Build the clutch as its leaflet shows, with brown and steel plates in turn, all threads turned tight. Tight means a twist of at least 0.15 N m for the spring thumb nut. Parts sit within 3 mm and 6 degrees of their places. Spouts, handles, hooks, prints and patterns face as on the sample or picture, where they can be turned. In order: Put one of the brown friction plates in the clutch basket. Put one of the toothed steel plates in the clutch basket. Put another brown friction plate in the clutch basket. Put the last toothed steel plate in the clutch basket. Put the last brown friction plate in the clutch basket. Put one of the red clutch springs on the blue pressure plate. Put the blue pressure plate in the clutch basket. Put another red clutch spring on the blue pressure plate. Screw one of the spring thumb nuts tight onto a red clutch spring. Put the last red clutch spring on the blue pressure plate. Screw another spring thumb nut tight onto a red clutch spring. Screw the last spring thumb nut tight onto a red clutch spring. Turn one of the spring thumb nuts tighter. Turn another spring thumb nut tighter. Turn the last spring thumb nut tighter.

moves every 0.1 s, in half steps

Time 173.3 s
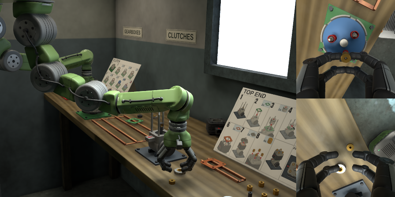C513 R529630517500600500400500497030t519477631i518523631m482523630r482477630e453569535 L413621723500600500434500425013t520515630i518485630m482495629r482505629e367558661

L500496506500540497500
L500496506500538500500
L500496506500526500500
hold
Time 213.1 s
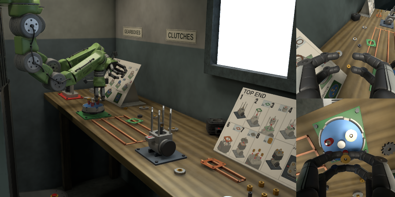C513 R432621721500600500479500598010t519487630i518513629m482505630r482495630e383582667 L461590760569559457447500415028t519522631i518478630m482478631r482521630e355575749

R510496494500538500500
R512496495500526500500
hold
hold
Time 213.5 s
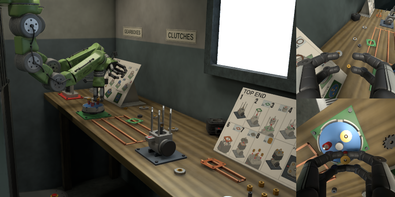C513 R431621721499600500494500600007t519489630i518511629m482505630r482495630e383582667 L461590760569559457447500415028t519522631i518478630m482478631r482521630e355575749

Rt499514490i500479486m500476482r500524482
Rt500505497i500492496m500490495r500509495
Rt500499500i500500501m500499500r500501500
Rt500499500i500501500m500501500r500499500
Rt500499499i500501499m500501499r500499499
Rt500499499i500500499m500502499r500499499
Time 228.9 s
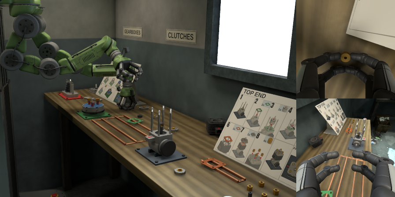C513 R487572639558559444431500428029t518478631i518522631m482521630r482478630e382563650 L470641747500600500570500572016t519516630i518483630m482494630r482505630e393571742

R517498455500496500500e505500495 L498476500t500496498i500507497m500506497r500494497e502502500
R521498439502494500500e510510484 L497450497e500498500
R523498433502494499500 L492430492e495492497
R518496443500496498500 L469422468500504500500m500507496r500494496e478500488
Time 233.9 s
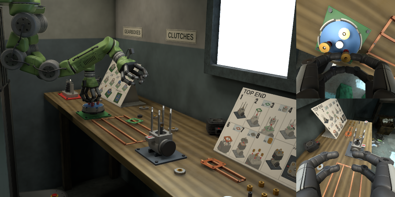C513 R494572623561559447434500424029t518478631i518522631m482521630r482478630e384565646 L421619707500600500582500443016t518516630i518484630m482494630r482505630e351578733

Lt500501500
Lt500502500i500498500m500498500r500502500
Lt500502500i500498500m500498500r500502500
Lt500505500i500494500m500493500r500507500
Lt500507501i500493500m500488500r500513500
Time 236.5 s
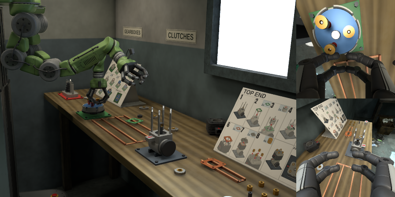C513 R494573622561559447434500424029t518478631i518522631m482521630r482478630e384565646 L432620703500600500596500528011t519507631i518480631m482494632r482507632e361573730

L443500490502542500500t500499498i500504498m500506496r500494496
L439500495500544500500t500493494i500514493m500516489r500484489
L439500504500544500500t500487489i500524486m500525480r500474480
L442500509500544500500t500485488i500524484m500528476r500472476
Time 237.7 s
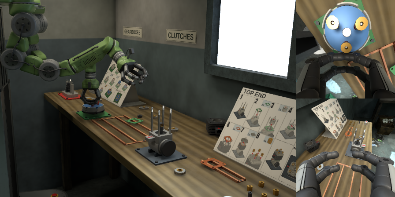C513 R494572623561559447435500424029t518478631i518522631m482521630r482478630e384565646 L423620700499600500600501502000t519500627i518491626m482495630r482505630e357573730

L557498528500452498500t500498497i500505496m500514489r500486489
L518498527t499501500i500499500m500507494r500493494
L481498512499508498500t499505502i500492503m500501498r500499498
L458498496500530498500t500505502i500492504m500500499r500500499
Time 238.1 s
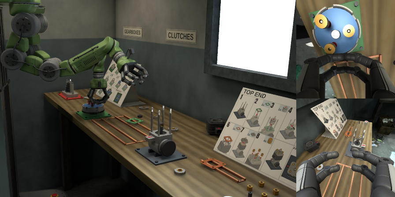C513 R494573622561559447434500424029t518478631i518522631m482521630r482478630e384565646 L432620703500600500596500527000t518504628i518489626m482495629r482506630e361572729

L444500493500542498500i500493503m500500499e461518509
Re500496500 L441500496500544500500t500494496i500506496m500511492r500489491e458522510
L439502504500544500500t500485489i500519487m500521482r500479481e455518514
L442500510500544500500t500482486i500524482m500527475r500473475
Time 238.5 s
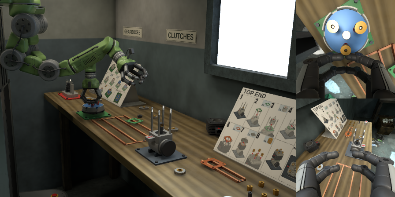C513 R494572622561559447435500424029t518478631i518522631m482521630r482478630e384564646 L422620701501600500600499499000t518505629i518492624m482495628r482506628e353576731

L440502518501544502500t500482486i500518488m500525478r500475478
L447500522500540502500m500526478r500474478
L469500509500520500500t500484488i500519487r500473478
L498502489500494500500t500486489i500520486m500527478
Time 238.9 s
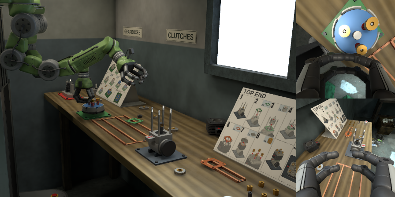C513 R493572623561559447435500424029t518478631i518522631m482521630r482478630e384564646 L413620703501600500597499474000t518501627i518491626m482495628r482506628e345577735

L541502477500466502500r500472477
L574500477500444502500t500486489m500528477
L592498496500432500500t500487489m500527477
L589498516500430498500t500490492i500516490m500523482r500477481
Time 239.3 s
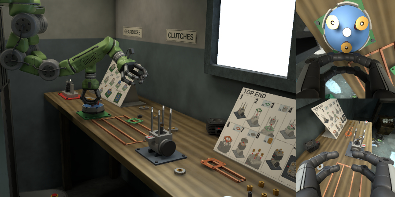C513 R494573623561559447435500424029t518478631i518522631m482521630r482478630e384564646 L425620700499600500600501508000t519501627i518491626m482495629r482505629e357574730

L557496528499450498500t500494495i500510494m500518487r500481486
L518496529t500498497i500504497m500513491r500487491
L481498512500510498500t500502499i500498500m500507495r500493495
L458500494500530498500t500505502i500492503m500500499r500500499
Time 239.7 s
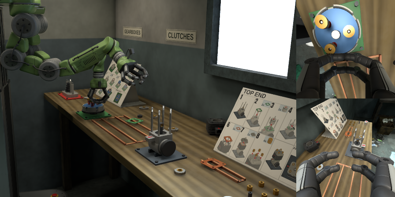C513 R494573622561559447434500424029t518478631i518522631m482521630r482478630e384564646 L432620704500600500596500527000t519503627i518491625m482495629r482505629e361572730

L445502491500542498500t500505502i500491504m500499500r500501500
L442502494500544500500
L439502504500544500500t500494496i500505498m500511492r500489492
L440502510500544500500t500485489i500518488m500521482r500479481
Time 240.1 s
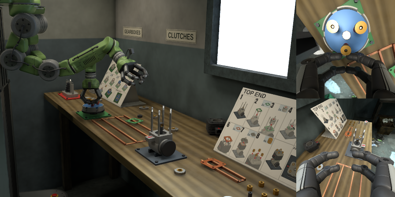C513 R494573622561559447434500424029t518478631i518522631m482521630r482478630e384564646 L422620701500600500600499499007t519508630i518485628m482494629r482506629e352575732

L442502519502544500500t500479484i500526481m500525476r500475476
L447500522500538502500t500484487i500518487m500523478
L469500507500518502500t500489493i500514491m500519484r500480483
L498504489500494502500t500494496i500510494m500514489r500485488
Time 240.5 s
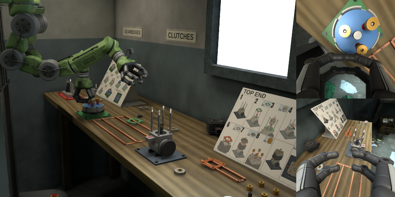C513 R493572623561559447435500424029t518478631i518522631m482521630r482478630e384564646 L412620703500600500597500475000t519501626i518490625m482495627r482506627e345576735

L543502476500466500500t500498499i500504498m500509494r500490493
L568500475500450500500t500502501i500498501m500503498r500496498
L551498484500462500500t500506503i500492503m500497501r500503501
L518498494i500492504m500497502
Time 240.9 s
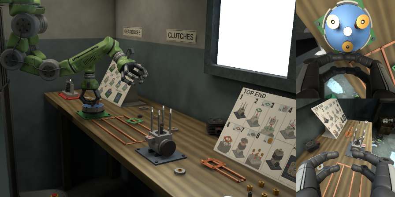C513 R494573623561559447435500424029t518478631i518522631m482521630r482478630e384564646 L422620699499600500600501498000t519503627i518489626m482494627r482506628e354574730

L498498501499496498500t499500500i500499501m500502499r500498498
Lt500503502i500497503m500493503r500507503
Lt500500502i500501502m500497503r500503503
Lt500500502i500501502m500498503r500502503
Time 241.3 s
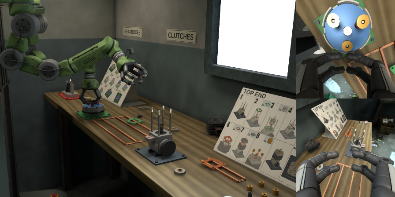C513 R493572623561559447434500424029t518478631i518522631m482521630r482478630e384564646 L422620699500600500600500502008t518507630i518484630m482489630r482511630e354574730

Li500503501m500501501
Lt500498500i500504500m500503500r500498500
L500500500i500504500m500503500r500497500
Li500505500m500504500r500496500
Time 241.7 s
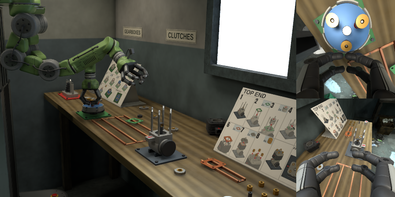C513 R494573623561559447434500424029t518478631i518522631m482521630r482478630e384564646 L423620699500600500600500502001t518505631i518487631m482491631r482509631e354574730

Li500505500r500496500
Li500505500
Li500505499m500502499
L519498507500484500500t500494495i500510493m500511493r500490493
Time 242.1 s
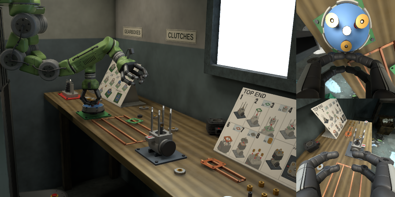C513 R494572623561559447434500424029t518478631i518522631m482521630r482478630e384564646 L423620699500600500600500502000t518505631i518492631m482493631r482507631e354574730

L557498518500456500500t500490493i500514490m500515489r500485489
L568498527500448500500t500495497i500507495m500508495r500492495
L540498528500466500500t500499500i500501499m500502499r500498499
L500500518500494498500
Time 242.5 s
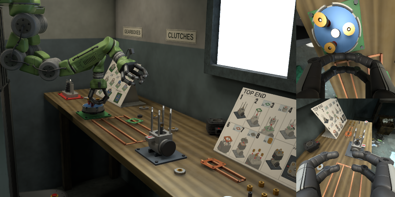C513 R494573623561559447435500424029t518478631i518522631m482521630r482478630e384564646 L434620703499600500596501529000t518504630i518493630m482494630r482506630e362572729

L467500500500520498500t500500499i500501499e476514504
L448500493502538499500m500502498r500498498e466516506
L442500494500544500500e461516509
L442500500500544500500
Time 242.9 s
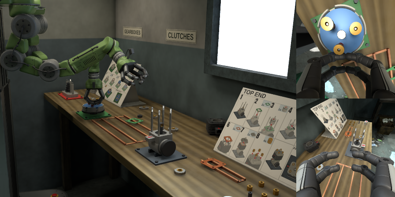C513 R493573622561559447434500425029t518478631i518522631m482521630r482478630e384565646 L426620701500600500600500510000t518506630i518493630m482494630r482506630e356574730

L440500508500544500500
L441500514500544500500t500495497i500506496m500507496r500493496
L443502523500544500500t500486491i500517488m500519487r500482487
L459502517500530502500t500480484i500526478m500527477r500473477
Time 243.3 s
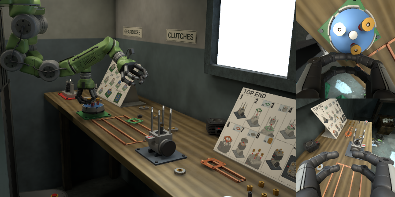C513 R494573622561559447434500424029t518478631i518522631m482521630r482478630e384565646 L416620702501600500599499483000t518506630i518494629m482494629r482506629e346577734

L484500498501506502500t500480484i500525478m500528476r500472476
L521500481500478500500i500526478
L558500473500454500500t500482486
L582500485500438500500i500527478r500472477
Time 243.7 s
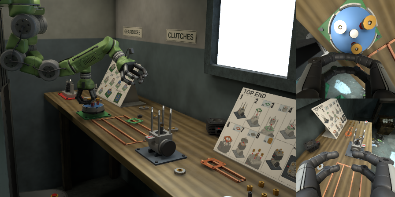C513 R493572623561559447435500424029t518478631i518522631m482521630r482478630e385565646 L418621701500600500599500490000t518503629i518494629m482495629r482505629e351575732

L593498506500430500500t500484487i500524480m500525479r500475479
L576498525499440498500t501488490i500519485m500521484r500480484
L539496532499464498500t501492493i500514490m500515489r500485489
L497498520499494498500t500497496i500508494m500509493r500491493
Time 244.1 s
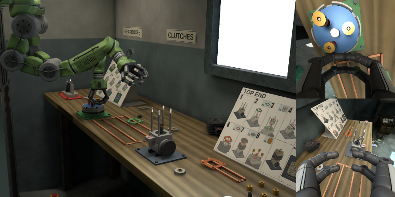C513 R494573622561559447435500424029t518478631i518522631m482521630r482478630e384565646 L434621703499600500596501529000t519503629i518494629m482495629r482505629e362572729

L467498500500520498500t500501499i500501498m500503497r500497497
L449502492502538499500t500503501i500496501m500499500r500502500
L440502494500544500500t500502500i500496501m500499500
L438500499500544500500t500501500
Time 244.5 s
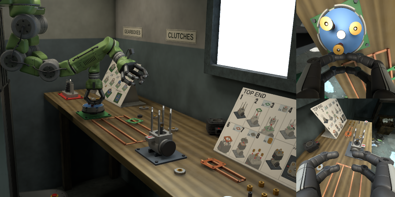C513 R494573622561559447434500424029t518478631i518522631m482521630r482478630e384565646 L426621701500600500600500510000t519507630i518493628m482493629r482507629e356574730

L440500508500544500500t500497498i500502498m500505497r500495497
L443500515500544500500t500488492i500515489m500516487r500484487
L443502523500544502500t500479483i500525479m500525477r500475477
L457502516500530502500t500480484i500523481m500526477r500474477
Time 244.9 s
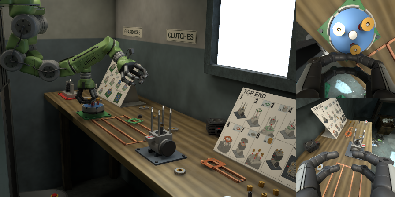C513 R494573622561559447434500424029t518478631i518522631m482521630r482478630e384565646 L415620702501600500598499479000t518506629i518495626m482495627r482506627e346576734

L482502498502506500500t500481485m500526479r500474479
L517502481500478500500t500483488i500524481r500474480
L555500476500454500500t500483488
L583500488500438500500m500527478
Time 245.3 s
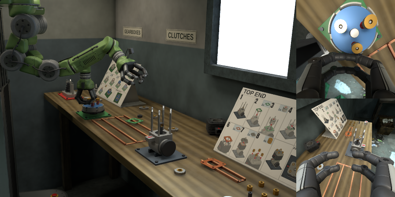C513 R493572623561559447435500424029t518478631i518522631m482521630r482478630e384565646 L418621700500600500599500490000t518504628i518494628m482495628r482505628e350575732

L595498507500428500500t500486490i500521484m500523482r500478483
L577498523498440500500t500490493i500516489m500518487r500483488
L540498530499464498500t500495496i500510493m500512492r500488492
L497498520499494498500t500499498i500504497m500506496r500494496
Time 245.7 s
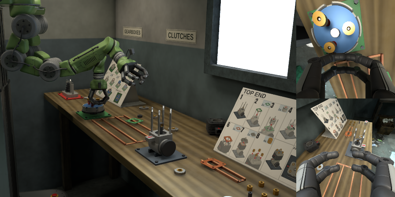C513 R494573622561559447435500424029t518478631i518522631m482521630r482478630e384565646 L433621702499600500596501528000t518504628i518494628m482495629r482505629e362572729

L467498500500520498500t500503501i500497501m500499500r500501500
L449500492502538499500t500503501i500496501m500499500
L438500493500544500500r500501500
L436500501498544500500
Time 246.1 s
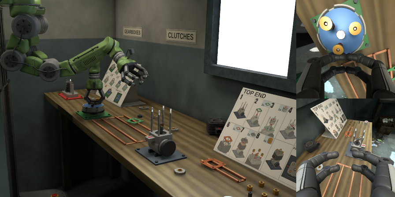C513 R494573622561559447434500424029t518478631i518522631m482521630r482478630e384565646 L426621701500600500599500510000t518508630i518494627m482493629r482507629e356573730

L438500508500544500500t500492494i500506495m500511492r500489492
L440502516502544500500t501485488i500516486m500521482r500479483
L443502521502544500500t501479483i500523480m500526477r500474477
L457502516500530502500i500521483r500475479
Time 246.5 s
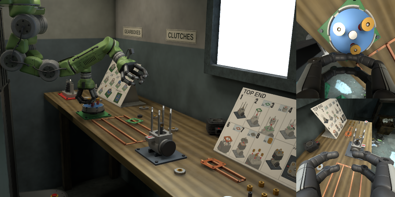C513 R494573622561559447434500424029t518478631i518522631m482521630r482478630e384565646 L415620702501600500598499479000t519507628i518496625m482495627r482505627e346575734

L482502500500508502500t499481487i500522484m500526479r500474480
L515504487500478502500i500523483
L557502479500454500500t499483488i500524482m500527478r500474479
L562498480500452500500r500474478
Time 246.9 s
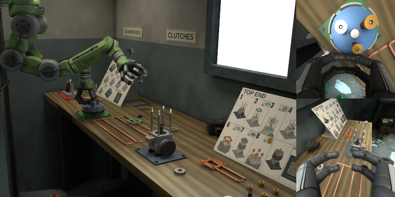C513 R493572623561559447435500424029t518478631i518522631m482521630r482478630e384565646 L418621701500600500599500490000t518504628i518494627m482495629r482505628e350574732

L536498488t501485488i500522482m500525479r500476479
L507498496499492498500t501489492i500518487m500520484r500480485
Lt501493495i500512492m500515490r500485490
Lt500497497i500506496m500509494r500491494
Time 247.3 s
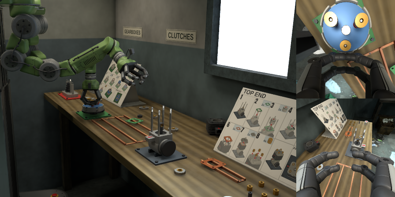C513 R494573622561559447434500424029t518478631i518522631m482521630r482478630e384565646 L423621699500600500600500502000t519504628i518494628m482495629r482505629e354573730

Lt500501500i500500499m500503498r500497498
Lt500504501i500496502m500499500r500502500
Li500496502m500499500
hold
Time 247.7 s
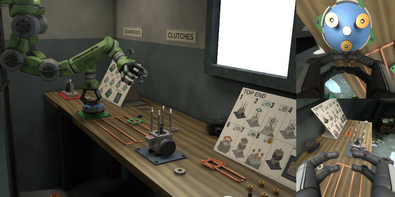C513 R494573623561559447434500424029t518478631i518522631m482521630r482478630e384565646 L423621699500600500600500502001t519508629i518491629m482493629r482507629e354573730

Li500498501m500498500r500502500
Lt500506501i500494501m500492501r500508501
Lt500513501i500488501m500485501r500514501
Lt500514501i500488501m500485501r500515501
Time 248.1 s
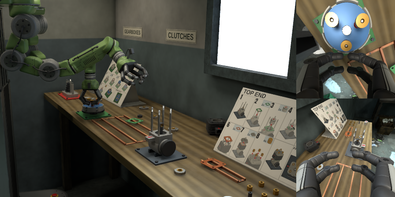C513 R493572623561559447434500424029t518478631i518522631m482521630r482478630e384565646 L423621699500600500600500502013t519514630i518485630m482486630r482514630e354573730

Lr500510501
Lt500503500m500496500
Li500499500r500501500
Lr500499500
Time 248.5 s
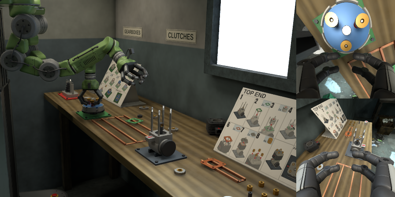C513 R494573623561559447434500424029t518478631i518522631m482521630r482478630e384565646 L423621699500600500600500502029t519523630i518477631m482477631r482523630e354573730

L499498506500488500500
L502498517500466500500i500501500m500501500
L506500526500446500500
L507498529500434500500t500499500r500499500
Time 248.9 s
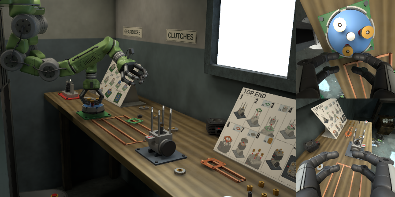C513 R494572623561559447434500424029t518478631i518522631m482521630r482478630e384565646 L424621702500600500596500528028t519523630i518478630m482478631r482522630e354572731

L508498527500438500500m500501500
L505498522500454500500
L501500515500472500500
L501498506500486500500
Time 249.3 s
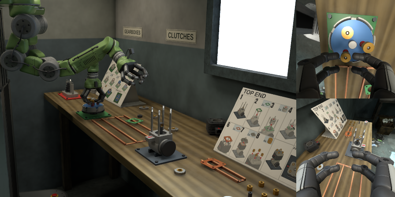C513 R494572623561559447434500424029t518478631i518522631m482521630r482478630e384565646 L425621706500600500583500555028t519522630i518478630m482478630r482522630e354571732

hold
L498498500
hold
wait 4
L496498501
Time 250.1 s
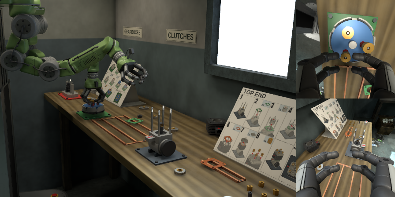C513 R494572623561559447434500424029t518478631i518522631m482521630r482478630e384565646 L425621706500600500583500556027t519522630i518478630m482478630r482522630e354571732

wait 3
L498500500
hold
hold
L498498500
hold
hold
Lt500498500i500503500m500503500r500498500
Lt500496500i500505500m500505500r500495500
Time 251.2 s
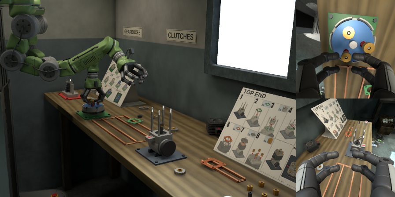C513 R494572623561559447434500424029t518478631i518522631m482521630r482478630e384565646 L425620706500600500583500556027t519521630i518479630m482479630r482521630e354570732

Lt500496500
Lt500496500i500505500m500505500r500495500
Lt500502500i500505500m500505500r500495500
Li500501500m500505500r500495500
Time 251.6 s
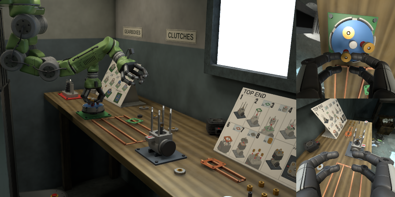C513 R494572623561559447434500424029t518478631i518522631m482521630r482478630e384565646 L425620706500600500583500556019t519518631i518483631m482485630r482516630e354570732

Lm500505500r500495500
Li500499499m500505500r500495500
Li500499500m500505500r500495500
Lm500505500r500495500
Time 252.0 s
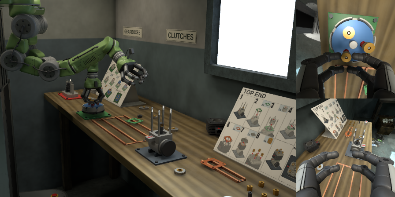C513 R494572623561559447434500424029t518478631i518522631m482521630r482478630e384565646 L425620706500600500583500556022t519520631i518483631m482490631r482510630e354570732

Lm500505500r500495500
Lt500497500i500501500m500501500r500499500
Lt500488495i500514493m500512492r500489492
Lt500481490i500525484m500522482r500478482
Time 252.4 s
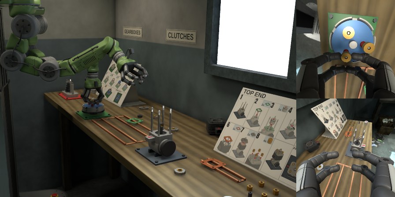C513 R494572623561559447434500424029t518478631i518522631m482521630r482478630e384565646 L425620706500600500583500556017t519518630i518484630m482494630r482506630e354570732

Lt500478486i500530477m500528475r500472476
Li500529478m500526477
L498498500500504500500t499479486i500530478m500527477
L494498499500518500500t499479487
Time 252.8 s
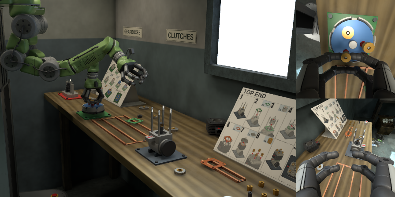C513 R494573623561559447434500424029t518478631i518522631m482521630r482478630e384565646 L425621706500600500584500554014t518515629i518485629m482495629r482505629e354571732

L492498498500534500500
L491498496500542500500
L490498498500544498500
L490500498500544500500
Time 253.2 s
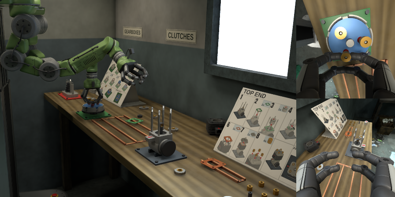C513 R494573623561559447434500424029t518478631i518522631m482521630r482478630e384565646 L424620705500600500596500528014t519515631i518485630m482495629r482505629e353572732

L490500500500544500500
L490498498500544500500
L491498496500542500500
L493500494500528500500t499479484i500529479
